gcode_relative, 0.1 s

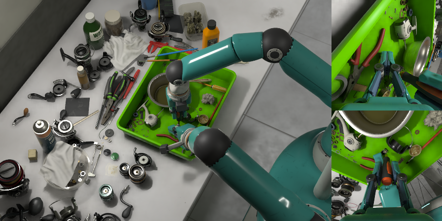R 563 -38 102, -1 0 -100, -76 -65 1, 21. L 572 -12 23, 68 -31 -66, 50 -46 73, 0. Camera 132 734 1658, 26 -42 -87, -87 -49 -3

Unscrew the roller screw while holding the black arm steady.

T1 G91 G1 X0.4 Y0.3 Z0.0 A0.1 B-0.5 C-11.6 S0.5
